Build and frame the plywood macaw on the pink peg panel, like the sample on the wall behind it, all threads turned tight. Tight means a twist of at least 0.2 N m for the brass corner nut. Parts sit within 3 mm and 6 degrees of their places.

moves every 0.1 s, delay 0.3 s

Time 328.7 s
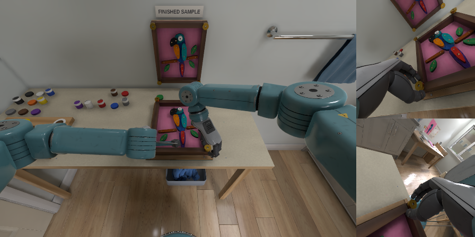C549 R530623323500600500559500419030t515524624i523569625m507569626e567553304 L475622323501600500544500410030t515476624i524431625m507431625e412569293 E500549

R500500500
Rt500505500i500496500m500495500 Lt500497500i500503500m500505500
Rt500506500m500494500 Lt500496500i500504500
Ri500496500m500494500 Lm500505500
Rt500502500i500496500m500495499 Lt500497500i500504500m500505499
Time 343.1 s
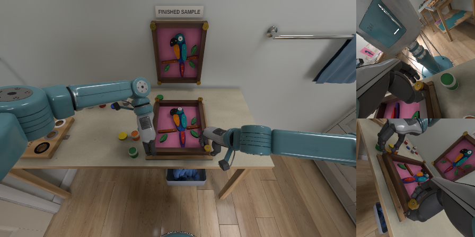C549 R530623322496600503446495584034t515522625i524571625m507571625e614563278 L474623323503600496461505592034t516478624i524429625m507429625e423553302 E500549

R500500500501482501500 L500500500498483499500
R501500500501483501500 L499500500499483499500
R501500500501483501500 L499500499499482499500
R500500501501485501500 L499500500499485500500
R500500501501491500500 L500500500499492500500
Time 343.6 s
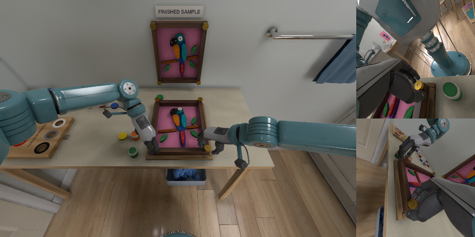C549 R530623322494600504421493561034t515522625i524571625m507571625e617557279 L474623323506600495434508575034t516478624i524429625m507429625e414554299 E500549

hold
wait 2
Lt499495500i500503500m500504500
Lt499489500i500509500m500510500
L500501501t500488500i500511500m500511500
Lt501495499i500501500m500502499
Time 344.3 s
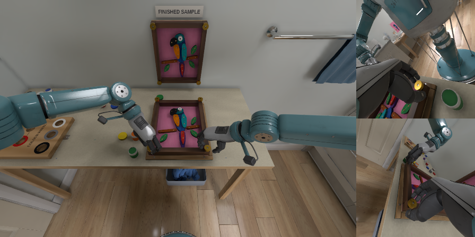C549 R531623323492600504412491547034t515522625i524571625m507571625e616552280 L474623323507600495422509562034t516478624i524429625m507429625e408554296 E500549

Lt501489496i499503498m499504497
Lt502478491i498509496m499509494
Lt503476489i498513495m499512494
Lt503475490i498515495m500515494
hold
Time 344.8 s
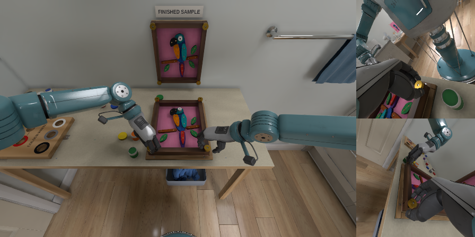C549 R531623323493600504412491547034t515522625i524571625m507571625e616552280 L474623323507600495422509562019t515469624i524434625m506435625e408554296 E500549

hold
L500499500500503500500
L500499500500510500500
L500500500500516500500
L500500500500519500500e521498509
L500500500500520500500
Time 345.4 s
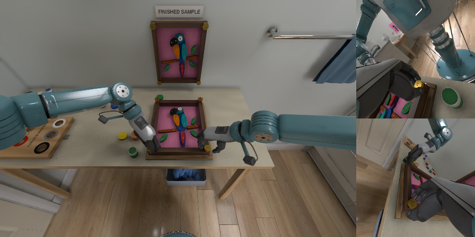C549 R531623323493600504412491547034t515522625i524571625m507571625e616552280 L474623323507600494424509565016t516467623i524436624m507436625e409554296 E500549

L500500500500520500500t499475490m499512495
L499500499500520500500
L499500499500520500500t496475489
L500500499500520501500
L500500499500521501500
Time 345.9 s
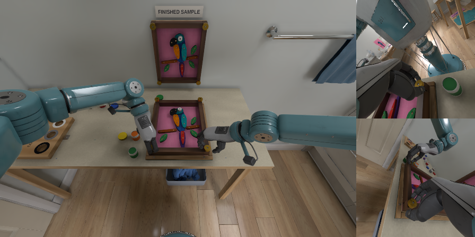C549 R531624323493600504412491547034t515522625i524571625m507571625e616552280 L475623324505600493450509586015t520467623i524435624m506438624e419555300 E500549

L499500499500518500500t494476490
L499500499500510500500
hold
Lt492476490m501510496
hold
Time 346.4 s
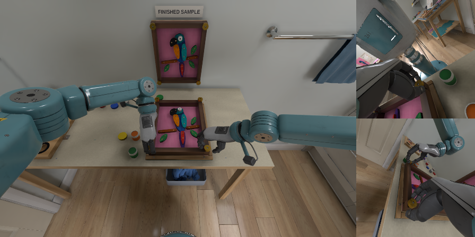C549 R530624323493600504412491547034t515522625i524571625m507571625e616552280 L475623324502600492480509598014t520466623i524435625m505439624e429555303 E500549

Rt501506499i500496500m500496500 Lt496485495i499509498m501506498
R499499499t501512499i500491500m500491500 Lt499497499i500502499m500501499
Rt500511500i500489500m500489500 L498500499500498500500t500501500i500499500m500500499
Rt500506499i500498499m499498499 L498500500500491500500t500501500i500498500m500499500e491497500
Rt501515495i499495498m499495497 L498499500500485500500t499501500i500498500m500498500
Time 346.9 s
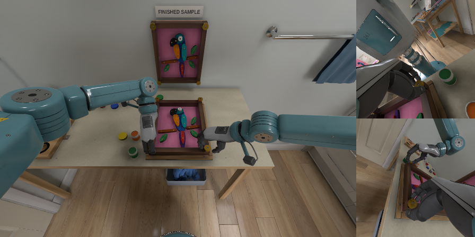C549 R531623323493600504412491547030t515525624i524569625m507569625e616552280 L475623324502600492481508598015t521467624i524435625m505438625e430555303 E500549

Rt503526489i498490496m499490494 L498499500500482500500t500502500i500497500m500498500
R499500500500503500500t503527489i498488496m500488495 L498499499499481500500t498508500i500494500m500494500
R499500499500510500500t503527489i498485495m500486494 L499500499499481500500t496508501m501493500
R499500499500516500500 L499500500500481500500i500498500
R499500499500519500500t502521492i498489497m499488496 L499500500500481500500t497503500m501498500
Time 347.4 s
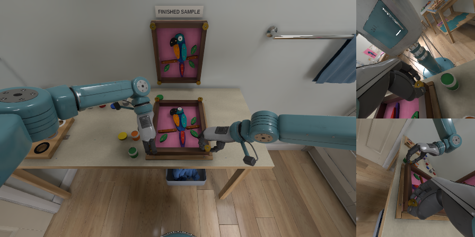C549 R530623322493600504412492548017t516533623i524565625m506565624e616552280 L474623323504600492461508592022t520470624i524432625m505434625e425554302 E500549

R499500500501520500500t502519493i498492498m499489496 L500500499500484500500i500500501e482497494
R500500500501520501500t503518494i498493498 L500500499t498501500
R500500500500520501500t505521492i498492497m499487495
R500500500500520500500t507524491i498491497m499485494e493512502 L500500501500500499500
R500500500500520500500t508527489i498490497m499483493
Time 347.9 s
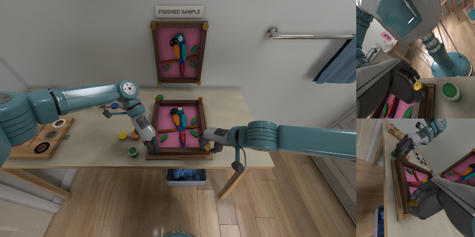C549 R530623322494600507431491572016t513533623i524562625m507566625e617559277 L474623323505600493434509575035t516478624i524428625m506428625e414554299 E500549

R500500500500520500500 L500500500
R500500500500517500500
R500500500500510500500t509526489
hold
Rt510525490i499492497
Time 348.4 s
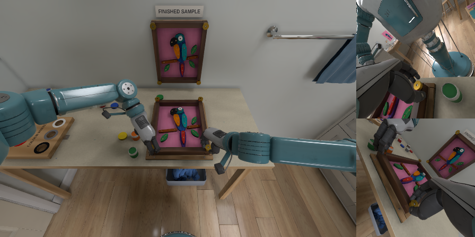C549 R530623322496600508460491591016t511533623i523561624m508567625e613566278 L474623323506600493434509575035t515478624i524428626m506428625e413554298 E500549

hold
Rt507515495i499495498m498489496 L501500500t500495500i500506500m501504501
Rt501503500i499499500m500498500 L502501500t500490500i500511500m501509501
R501500500500498500500t500499500i499501500m500501500 L503501500t500488500i500512500m500512500
R501501500500491500500t500499500i499502500m501501500 Lt500494499i499503499m500503499
R502501500500485500500t500499500i500502500m500502500 Lt501487495i498505497m499504496
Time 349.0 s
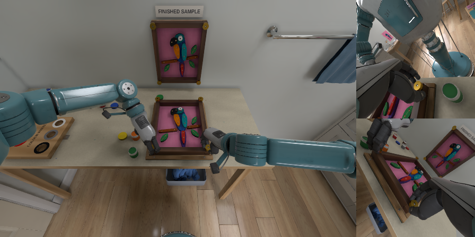C549 R530623322497600508465491593016t511533623i524561624m507567626e612568278 L474623323506600493434509575030t515476625i524431626m506430626e414554298 E500549

R502501501500482500500t500498500i500502500m500502500 Lt502479492i498508496m499507495
R501500501500481500500t501491500i500507500m499506499 L500500500500503500500t502483494i499507498m500507497
R501500501500481500500t503491500i500509500m499504499e506483501 L501499500500510500500t502481493i499509497m500508497
R500499500500481500500i500507500m499501499 L502499500500516500500t503478491i498511496m500510496
R501500500500482500500t503497501i500502501m499499500 L502500500500519500500t502476490i498512495m500512495
